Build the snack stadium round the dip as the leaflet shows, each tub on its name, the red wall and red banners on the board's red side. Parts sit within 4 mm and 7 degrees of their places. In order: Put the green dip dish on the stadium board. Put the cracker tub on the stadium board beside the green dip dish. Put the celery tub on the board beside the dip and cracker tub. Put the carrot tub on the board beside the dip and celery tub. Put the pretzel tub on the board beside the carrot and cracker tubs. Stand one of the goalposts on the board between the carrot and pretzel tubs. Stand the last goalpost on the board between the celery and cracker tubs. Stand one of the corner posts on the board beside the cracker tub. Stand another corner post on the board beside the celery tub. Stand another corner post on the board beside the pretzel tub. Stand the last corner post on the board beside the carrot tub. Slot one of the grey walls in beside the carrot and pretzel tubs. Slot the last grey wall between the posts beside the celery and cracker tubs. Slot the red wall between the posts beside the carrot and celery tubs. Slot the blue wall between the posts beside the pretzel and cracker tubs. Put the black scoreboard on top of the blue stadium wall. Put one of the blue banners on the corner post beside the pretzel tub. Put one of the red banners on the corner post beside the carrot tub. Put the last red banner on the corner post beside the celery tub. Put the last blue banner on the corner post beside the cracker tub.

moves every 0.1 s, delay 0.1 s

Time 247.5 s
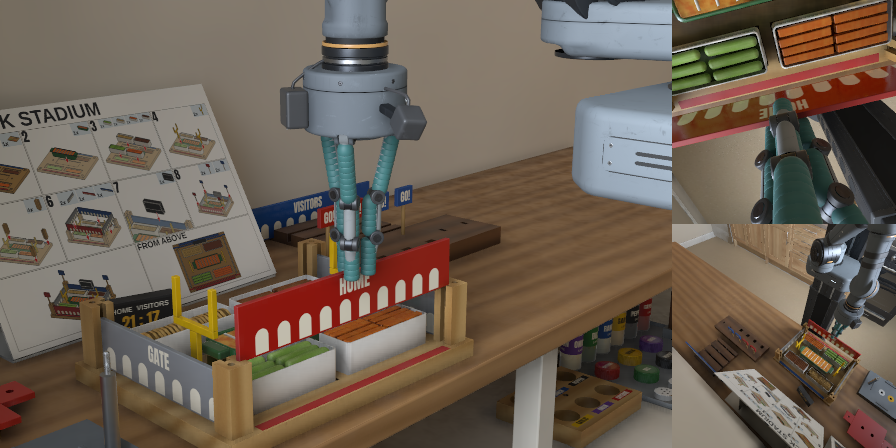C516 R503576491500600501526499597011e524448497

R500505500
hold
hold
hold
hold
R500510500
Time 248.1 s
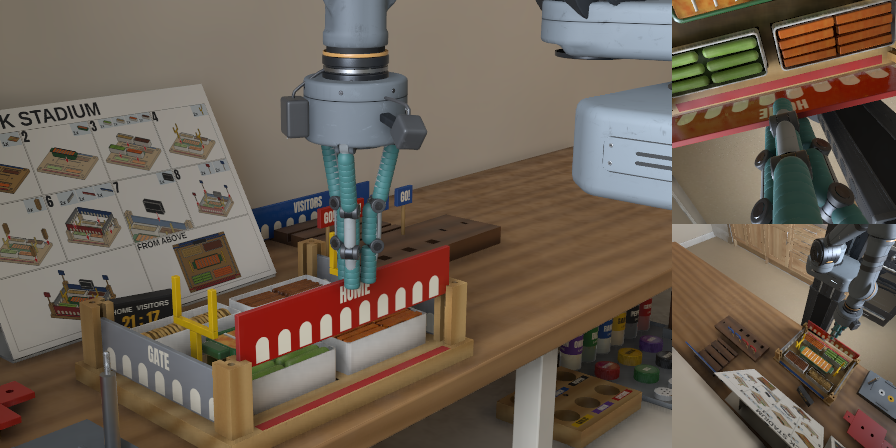C516 R504578491500600501526499597011e523449496

R500520500e487517497
R499525500e486520497
R500525501
R501522500
R501517500
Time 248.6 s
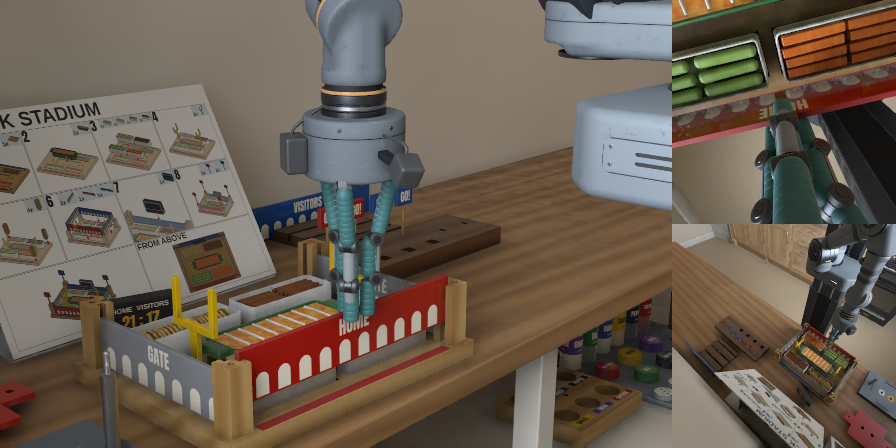C516 R503588491500600502526499597011e516457495

R500509500
hold
hold
hold
hold
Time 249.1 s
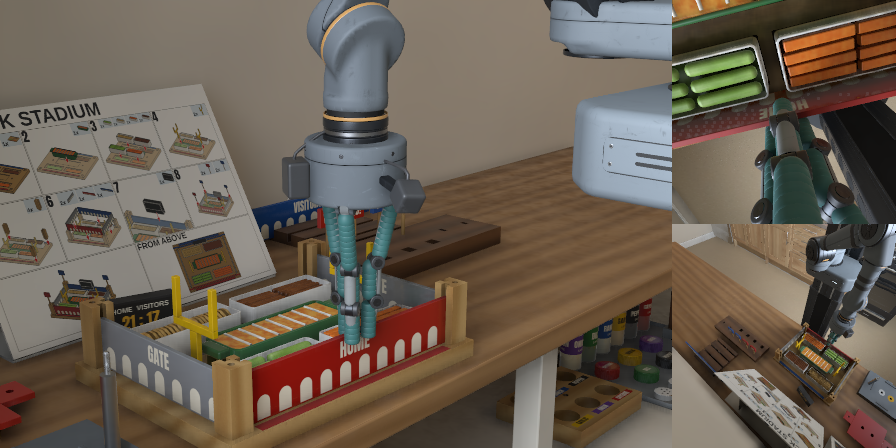C516 R503593491500600501526499597011e515462494

hold
hold
hold
R500500500500500500518
hold
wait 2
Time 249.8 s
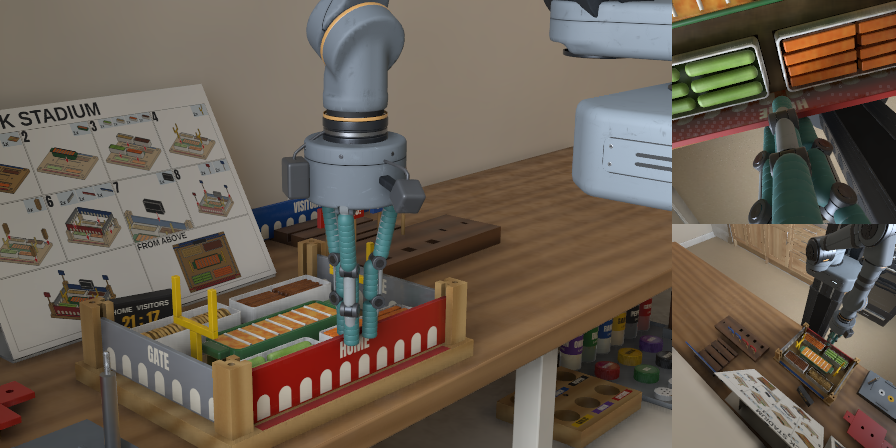C516 R503593491500600501526499597018e515462494

hold
hold
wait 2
R500488500
R500475503500500500516
R499466512501500501500
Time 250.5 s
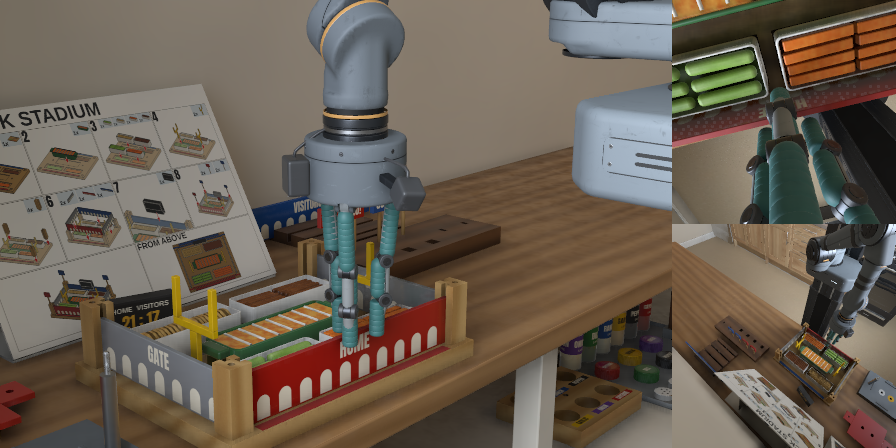C516 R503589491499600501526499597029e517457495

R499462524502500502500
R497467539502500502500
R496477548503500502500
R494487552503500502500
R494492553504500503500
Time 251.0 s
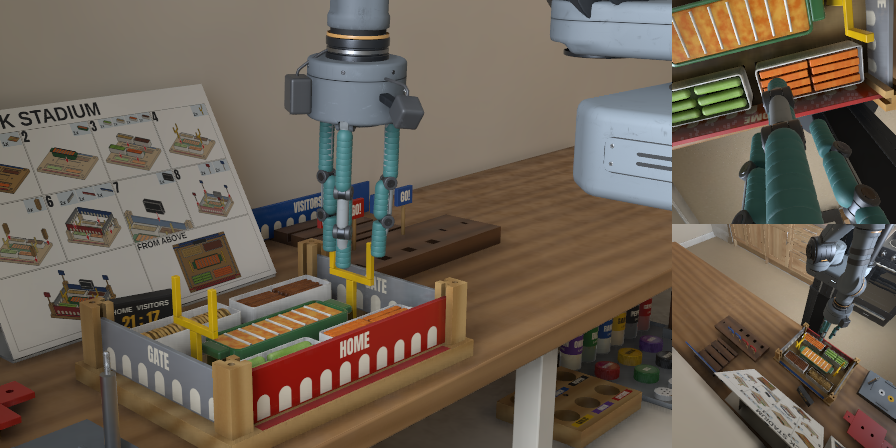C516 R502573509495600505526497597045e530446511

R495496554504500503500
R495498554504500503500
R494499554504500503500
R494499554504500504500
R494499555504500504500
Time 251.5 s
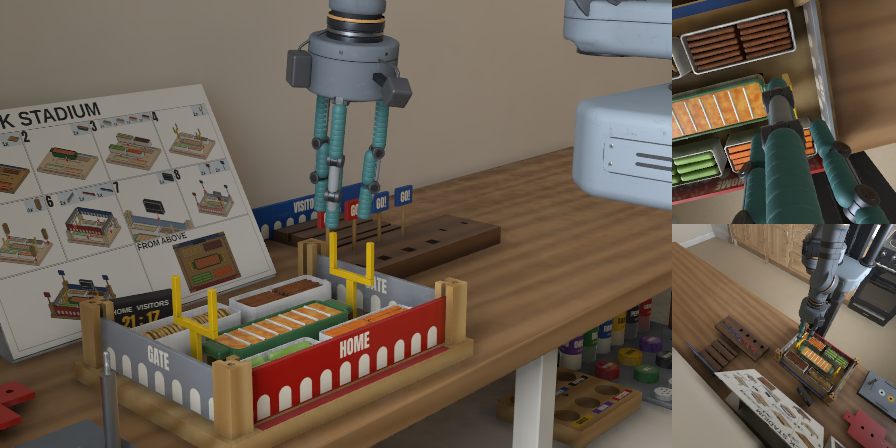C516 R499572539490599511526492596045e534447528

R495499555504499504500
R494499555504499504500
R494499554504500503500
R493499554504500503500
R494499554504500504500
